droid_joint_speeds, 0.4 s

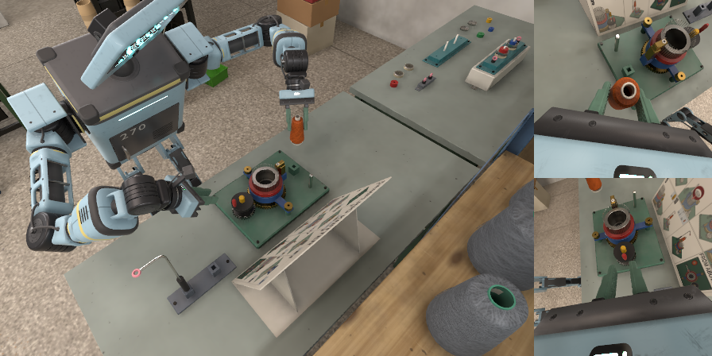R joints 101 26 -52 92 -83 81 -29, 544 -24 1043, 0 71 -71, 100 0 -1, 23. L joints 94 88 -56 120 -81 61 -8, 481 368 1002, 48 -39 -79, -63 -78 0, 42. Torso joints 386. Base. Camera 1043 -213 1750, -49 38 -78, 66 75 -4

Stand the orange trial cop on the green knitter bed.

[0.02, 0.00, 0.01, 0.00, 0.00, 0.01, 0.01, 0.79, 0.44, -0.66, -0.16, -0.37, -0.44, 0.36, 0.55, 0.63, -0.007, 0.000, 0.000, 0.000]
